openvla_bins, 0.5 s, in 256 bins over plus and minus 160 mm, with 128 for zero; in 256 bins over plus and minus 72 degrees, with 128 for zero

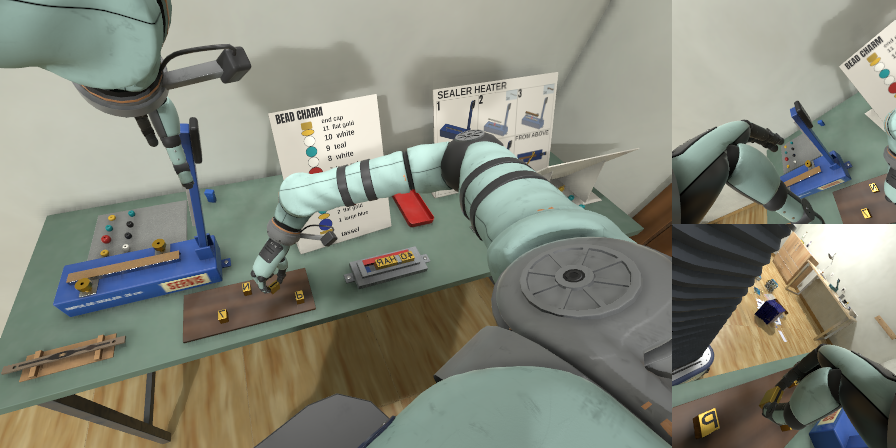R -129 125 644, -4 66 75, -69 52 -50, 9, tips 13 23 105, 13 52 106, 6 37 53. L -193 -79 370, -3 65 76, 59 62 -51, 81, tips 13 10 103, 18 -89 104, 3 -90 105. Base. Camera 661, 3 -65 -76

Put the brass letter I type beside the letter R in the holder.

204 103 145 122 94 94 0 128 128 128 128 128 128 128 128 128 128 128 128 128 128 128 255 128 128 128 128 128 128 128 128 128 128 128 128
